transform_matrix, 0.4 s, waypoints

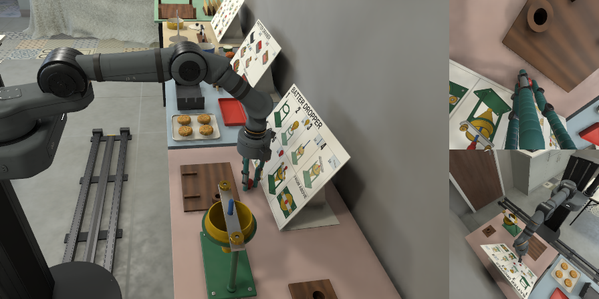R 691 55 769, -1 0 -100, -98 18 1, 30. Base. Camera 426 -753 1541, 17 78 -60, 98 -18 5
matrix: -0.183 -0.983 -0.008 0.691 -0.983 0.183 -0.005 0.055 0.006 0.007 -1.000 0.769; gripper: 0.030
base: 0.000 0.000 0.000

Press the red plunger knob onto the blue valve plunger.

matrix: -0.180 -0.984 -0.008 0.691 -0.984 0.180 -0.001 0.055 0.002 0.008 -1.000 0.783; gripper: 0.000
